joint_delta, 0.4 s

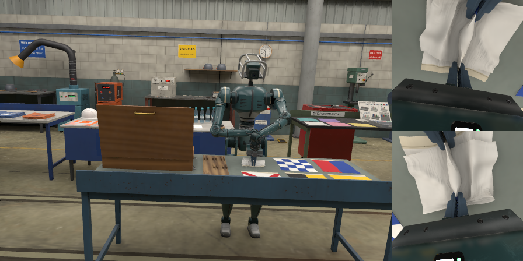R joints 33 13 -72 99 28 -95 78, 348 -1 5, 13 -1 -99, -9 -100 0, 3. L joints 68 2 -103 59 84 -72 -125, 454 -16 5, -13 1 -99, 9 100 0, 4. Torso joints 483. Base. Camera 2496 -443 663, -98 0 -20, -1 100 3

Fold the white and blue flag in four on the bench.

R509501514534513462505497 L524516512541505476519501 B500500500
